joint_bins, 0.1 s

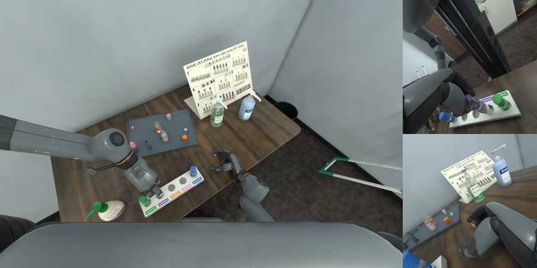R joints -22 18 -29 87 -38 16 114, 421 -63 39, 24 88 -40, 97 -26 1, 54, tips 17 12 123, 27 82 125, 6 82 124, -13 40 66. L joints 90 79 -141 122 -40 36 50, 265 182 145, 0 -6 -100, 65 76 -4, 11, tips 17 -34 123, 24 -58 124, 6 -65 124, -14 -43 56. Torso joints 735. Base. Head 0 57. Camera 120 0 727, 55 0 -84, 0 -100 0

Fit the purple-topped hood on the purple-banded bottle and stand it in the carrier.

128 128 128 128 128 128 128 142 128 128 128 128 128 128 128 128 128 128 128 128 128 128 128 128 128 128 128 0 128 128 128 128 128 128 128 128 128 128 128 128 128 128 128 128 128 128
